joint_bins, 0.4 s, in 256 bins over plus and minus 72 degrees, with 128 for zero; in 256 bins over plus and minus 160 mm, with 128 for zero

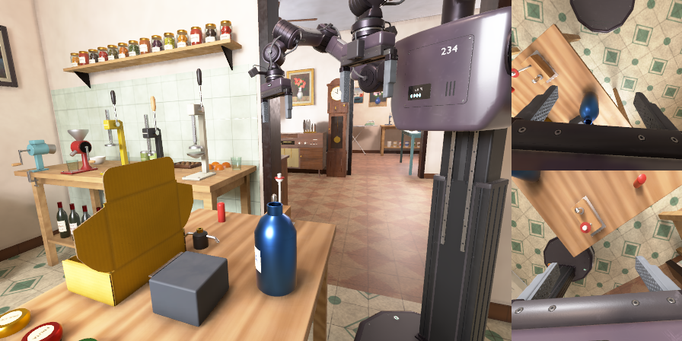R joints -5 129 11 115 -69 40 120, 408 -355 1136, 4 10 -99, 17 -98 -10, 110. L joints 160 5 -126 111 -36 56 -159, 374 -16 1177, 0 0 -100, 0 100 0, 110. Torso joints 762. Base. Camera 882 422 1126, -44 -88 -19, -89 45 -4

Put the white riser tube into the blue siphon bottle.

154 96 79 125 156 122 46 134 128 129 128 129 128 128 128 255 128 128 128 128
